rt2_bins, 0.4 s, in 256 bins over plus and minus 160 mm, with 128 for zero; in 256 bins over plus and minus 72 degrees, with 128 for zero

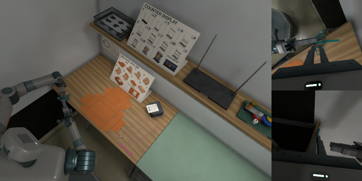R 710 105 823, 90 41 -14, 13 6 99, 5. L 728 87 901, 1 0 -100, 91 41 1, 20. Base. Camera -154 -392 2308, 57 -10 -82, -1 -99 11

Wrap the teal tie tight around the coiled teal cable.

0 128 128 128 128 128 128 255 129 128 129 128 128 128 215 128 128 128
